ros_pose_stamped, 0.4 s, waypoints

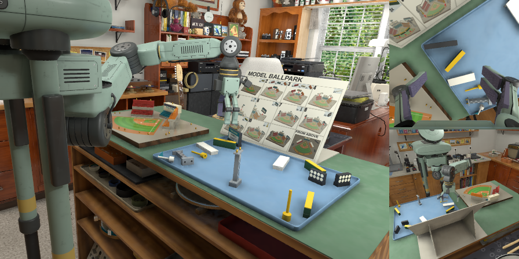R 703 -52 111, 0 1 -100, -50 -86 0, 110. Base. Camera -66 -699 349, 67 69 -27, 73 -68 5
pose: {position: {x: 0.7035, y: -0.0520, z: 0.1112}, orientation: {x: -0.966, y: 0.260, z: 0.003, w: 0.002}}
gripper: {position: 0.1096}
base: {forward: 0.0000, left: 0.0000, turn_left: 0.000}

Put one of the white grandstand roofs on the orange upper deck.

pose: {position: {x: 0.7178, y: -0.1806, z: 0.1017}, orientation: {x: -1.000, y: 0.026, z: 0.000, w: -0.002}}
